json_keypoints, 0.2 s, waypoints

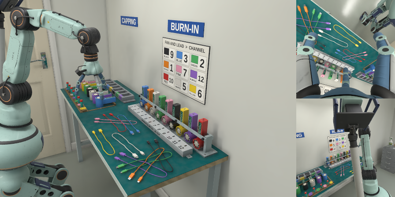R 261 -340 311, 0 0 -100, 0 100 0, 142, tips 0 -82 147, 71 41 147, -71 41 147. Base. Camera -112 -1339 683, 52 77 -37, 83 -56 -1
{"arm": {"points": [260.7, -339.9, 430.9, 261.1, -420.8, 310.8, 261.0, -258.7, 311.0], "thumb": [0.0, -81.8, 146.7], "index": [70.7, 40.8, 146.7], "middle": [-70.7, 40.8, 146.7]}, "base": [0.0, 0.0, 0.000]}

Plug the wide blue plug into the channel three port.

{"arm": {"points": [260.5, -340.8, 430.6, 260.9, -421.7, 310.5, 260.8, -259.6, 310.7]}, "base": [41.2, 28.4, -0.031]}
